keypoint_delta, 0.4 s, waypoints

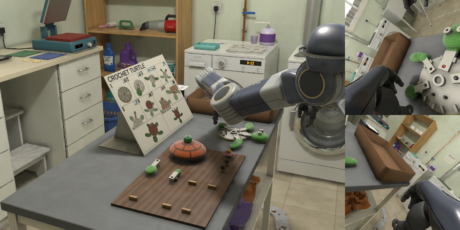R 518 552 1440, -9 94 33, -26 -34 90, 27, tips 15 18 124, 15 75 125, 6 44 74, -10 40 66, -21 39 60. L 194 553 1452, -12 96 26, -78 7 -62, 29, tips 15 -16 125, 15 -77 125, 7 -44 74, -10 -41 65, -21 -40 59. Base. Camera 597, 0 35 94, 100 0 0

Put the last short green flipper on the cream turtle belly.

R499500499502500497500497505t500500500i500501500m500500500r500500500l500500500 L420457431509504490482490522t500501500i500499500m500500500r500500501l500501501 B500500500
